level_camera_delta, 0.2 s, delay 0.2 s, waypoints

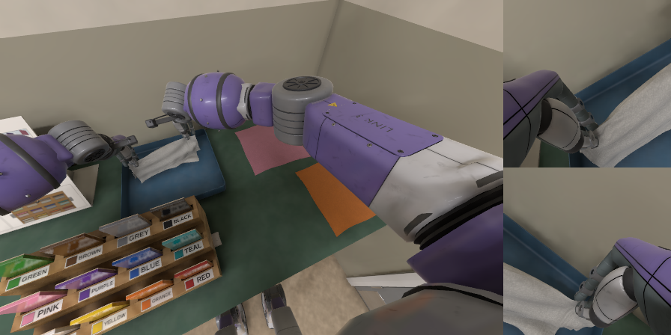R -240 433 450, -1 100 2, -48 -2 88, 0, tips 15 36 123, 22 49 125, 4 47 125, -12 47 122. L -393 448 341, -1 100 1, 49 1 -87, 0, tips 14 -37 126, 21 -53 126, 4 -51 126, -12 -47 122. Base. Head -15 55. Camera 542, 0 82 57, 100 0 0

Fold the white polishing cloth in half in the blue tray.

R509501484500500500501t501511496i498492497m501497499r500500500 L496499502501504500500t502480493i499511496m501507497r500500500 B500500500 E501500
